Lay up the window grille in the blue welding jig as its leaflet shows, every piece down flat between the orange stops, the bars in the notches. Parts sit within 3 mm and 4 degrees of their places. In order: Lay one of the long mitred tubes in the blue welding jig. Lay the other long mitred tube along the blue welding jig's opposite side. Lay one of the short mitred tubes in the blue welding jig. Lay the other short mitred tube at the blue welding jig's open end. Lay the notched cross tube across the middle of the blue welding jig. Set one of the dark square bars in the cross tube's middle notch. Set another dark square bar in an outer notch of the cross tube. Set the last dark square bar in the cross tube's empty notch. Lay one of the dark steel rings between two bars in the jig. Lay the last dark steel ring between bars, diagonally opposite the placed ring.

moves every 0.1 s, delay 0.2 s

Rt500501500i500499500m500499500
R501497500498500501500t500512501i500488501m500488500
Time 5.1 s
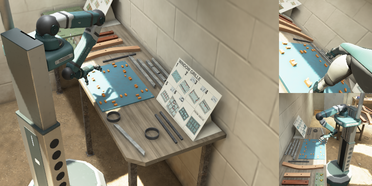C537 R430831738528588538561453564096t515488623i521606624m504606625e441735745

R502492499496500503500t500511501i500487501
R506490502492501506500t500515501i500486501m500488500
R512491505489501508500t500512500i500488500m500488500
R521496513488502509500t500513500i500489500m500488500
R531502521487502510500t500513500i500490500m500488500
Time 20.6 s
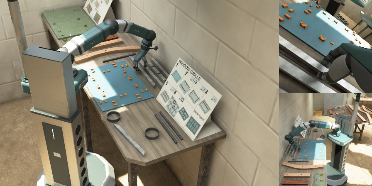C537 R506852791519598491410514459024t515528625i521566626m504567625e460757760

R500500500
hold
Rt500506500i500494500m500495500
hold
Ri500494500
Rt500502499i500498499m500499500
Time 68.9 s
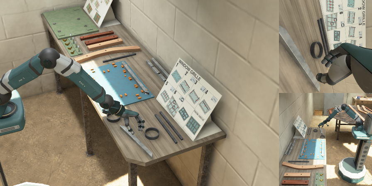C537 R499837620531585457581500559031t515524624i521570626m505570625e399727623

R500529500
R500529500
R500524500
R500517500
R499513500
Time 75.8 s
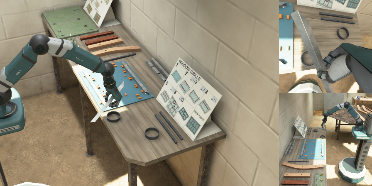C537 R460821661450583523579555472015t517531624i520561625m504561625e387716635

R481506520497515510500
R481506520496515510500
R481506520495515510500
R480506519494514510500
R480506520492514510500
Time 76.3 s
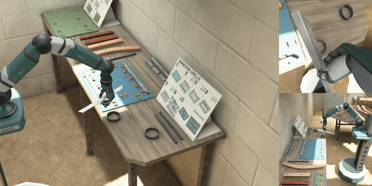C537 R449824672443575534556565449015t517531624i520561626m504561625e388719641

R480506520491514509500
R480506520491514508500
R480506521490513507500
R480505521489512507500
R480505521488512507500
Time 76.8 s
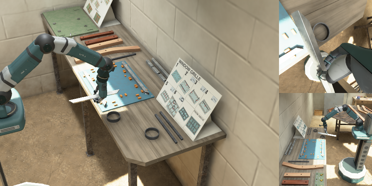C537 R438828683441572537530562428015t517531624i520561626m504561625e389723649

R480505521487512506500
R479506521486511505500
R480505521485510504500
R481505522485509503500
R481505522484509503500
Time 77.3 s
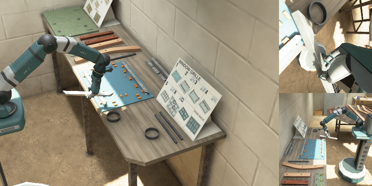C537 R427831695442574532507544410015t517531624i520561626m504561625e389729660

R480505521484508502500
R480505521484508500500
R482504520484507499500
R484504518485505499500
R488503514488504500500
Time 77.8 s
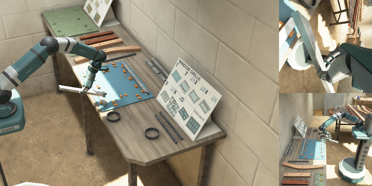C537 R416834706444581518491516402015t517531624i520561626m504561625e387739672

R492502509492502499500
R496501504496501499500
hold
hold
hold
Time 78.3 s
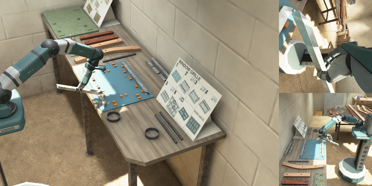C537 R411836711446584507486500401015t517531624i520561626m504561625e385747679

B502500502
R501499499500500500500 B508500504
B517500508
B527500513
B537501519
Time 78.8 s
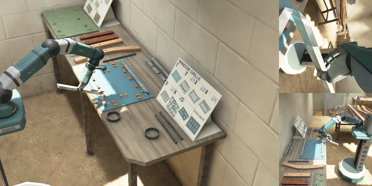C537 R412835712446584508486500401015t517531624i520561626m504561625e386747680

B545501523
R500500501 B551501524
B557502526
B563502529
R500499501 B567502529
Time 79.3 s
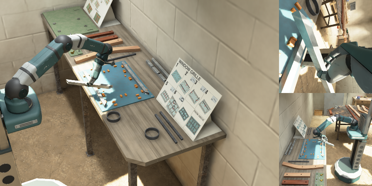C537 R426836727446584504493500400015t517531624i520561626m504561625e401747692

B570502530
B571503531
B572503531
B571503529
B567502527
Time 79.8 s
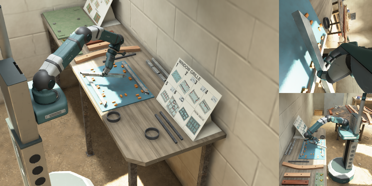C537 R446835755446584497504500400015t517531624i520561626m504561625e424747716

B564502526
B559502524
B554502522
B546501518
R500499499 B538501514
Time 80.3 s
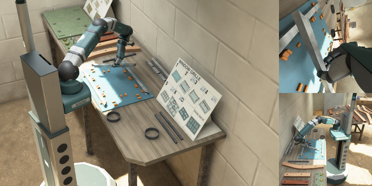C537 R462836782446584492514500401015t517531624i520561626m504561625e445747742

B529501512
B520501508
B511501503
hold
hold
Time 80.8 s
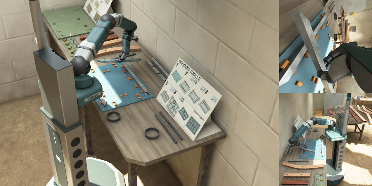C537 R469836796447584489519500402015t517531624i520561626m504561625e455748757

hold
hold
hold
hold
R489498501500497501500 B500500500
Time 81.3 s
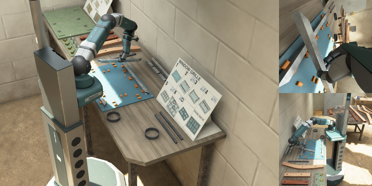C537 R469836796447584490519500402015t517531624i520561626m504561625e456748757

R477498503500493503500
R465498506500488505500
R457499507500485506500
R454500508499484506500
R457502507499485506500
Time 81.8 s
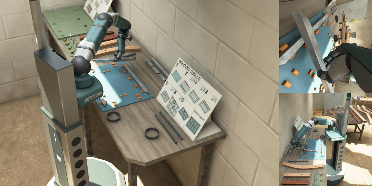C537 R458835797444581483531501405015t517531624i520561626m504561625e450746759

R469508505500489504500
R483511503500494503500
R494508501
hold
R501499499500500500500
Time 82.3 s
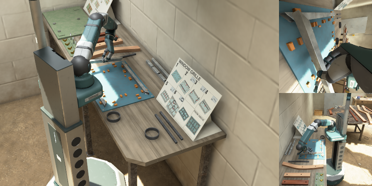C537 R441838799443577470549503413015t517531624i520561626m504561625e439749763

hold
hold
hold
R501504500501500500500
R501509500
R501511500
